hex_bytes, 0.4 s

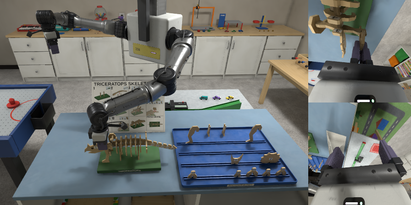R -580 393 1197, 0 100 0, -53 0 85, 94. L -222 660 682, 0 100 0, 7 0 -100, 6. Base. Camera 813, 0 53 84, 100 0 0

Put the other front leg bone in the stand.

80080080080080080000080B80081D800800800FFF800800800
